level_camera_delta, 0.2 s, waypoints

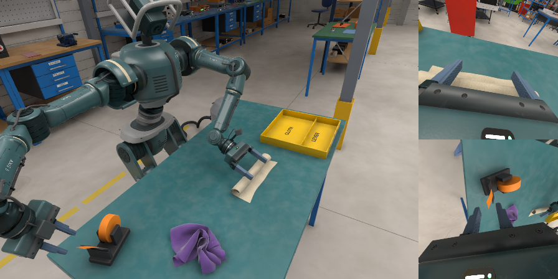R -376 528 405, 28 90 32, 21 -38 90, 34. L 154 637 794, 76 37 -54, -58 0 -81, 110. Base. Camera 693, -3 53 85, 100 5 0

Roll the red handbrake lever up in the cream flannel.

R500500500500499500500 L485509511501499500500 B501500500
